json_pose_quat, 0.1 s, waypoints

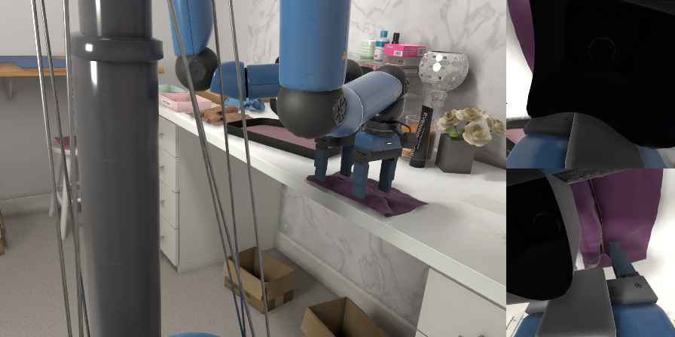R 396 -76 786, 0 0 -100, 100 1 0, 68. L 387 39 785, 0 0 -100, -100 -1 0, 68. Base. Camera -302 -709 1126, 50 80 -32, 86 -51 6
{"right": {"position": [0.396, -0.076, 0.786], "rotation": [0.001, -0.703, -0.711, 0.000], "gripper": 0.068}, "left": {"position": [0.387, 0.039, 0.785], "rotation": [0.000, 0.711, -0.703, -0.002], "gripper": 0.068}, "base": [0.000, 0.000, 0.000]}

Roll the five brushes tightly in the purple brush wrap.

{"right": {"position": [0.397, -0.076, 0.767], "rotation": [-0.004, -0.703, -0.711, -0.005], "gripper": 0.067}, "left": {"position": [0.387, 0.039, 0.766], "rotation": [0.003, 0.712, -0.702, -0.004]}, "base": [0.000, -0.001, 0.000]}
